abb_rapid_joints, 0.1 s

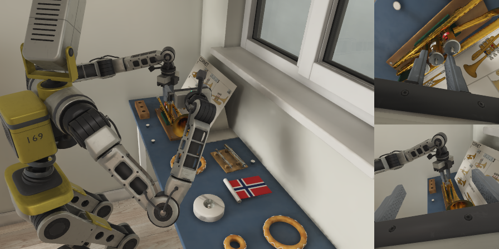R joints 20 48 17 123 -66 67 -28, 397 -206 348, 42 91 -7, 91 -42 2, 110. L joints 81 15 -65 60 -110 104 147, 564 111 137, 0 0 -100, 96 27 0, 30. Torso joints 326. Base. Camera -200 -924 763, 56 65 -52, 77 -64 2
T_ROB_R: MoveAbsJ [19.7,47.8,17.4,122.8,-65.6,67.0,-28.3], vmax, fine, tool0;
T_ROB_R: g_MoveTo 110.0;
T_ROB_L: MoveAbsJ [80.7,14.8,-65.3,60.2,-109.5,104.4,146.9], vmax, fine, tool0;
T_ROB_L: g_MoveTo 29.7;
Set_torso [325.8];
Set_base [0.0,0.0,0.0];

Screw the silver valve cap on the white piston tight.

T_ROB_L: MoveAbsJ [80.7,14.8,-65.3,60.1,-109.5,104.3,146.9], vmax, fine, tool0;
T_ROB_L: g_MoveTo 0.0;
